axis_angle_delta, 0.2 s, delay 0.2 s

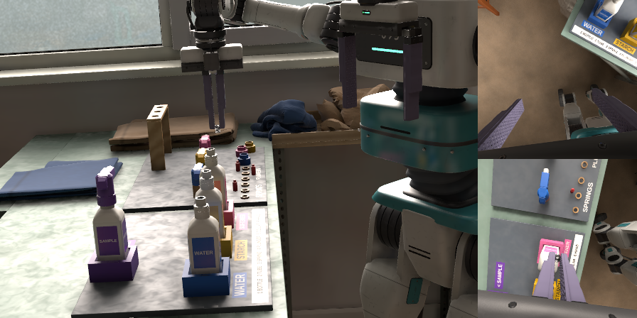R 353 -320 224, -1 0 -100, -83 56 1, 10. L 361 187 333, 0 0 -100, 0 -100 0, 128. Base. Camera 1236 1092 610, -53 -80 -27, -82 57 -6

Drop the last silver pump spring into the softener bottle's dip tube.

right position: 4.0 3.2 0.4; rotation: -0.05 -0.54 -0.84 0.8; gripper: 0.7
left position: 0.0 0.0 0.0; rotation: -0.81 0.59 0.01 0.1
base: 0.0 0.0 0.0
